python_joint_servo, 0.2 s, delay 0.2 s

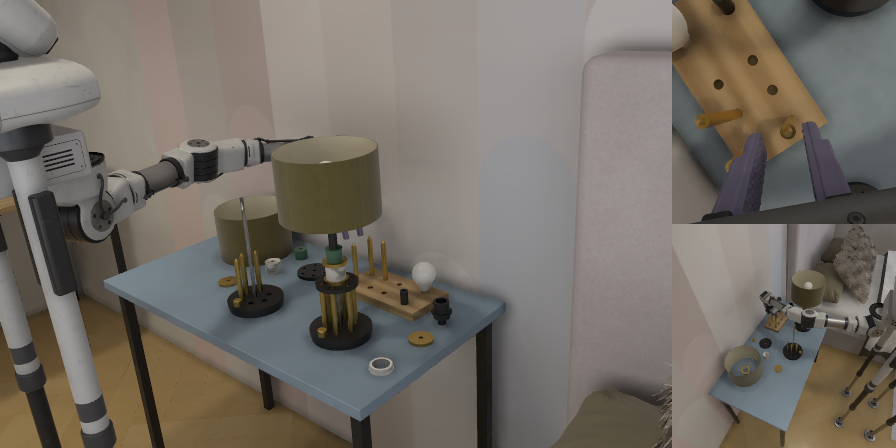R joints -22 92 102 48 -118 -82 -89, 898 -83 163, -13 -29 -95, -91 40 0, 30. Torso joints 671. Base. Camera -259 -1215 802, 65 67 -35, 69 -72 -8
arm.servo_j([-0.382, 1.601, 1.773, 0.833, -2.058, -1.439, -1.549])
arm.gripper.move(0.030)
torso.move(0.671)
base.move(0.000, 0.000, 0.000)

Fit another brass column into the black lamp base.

arm.servo_j([-0.377, 1.562, 1.776, 0.827, -2.039, -1.417, -1.543])
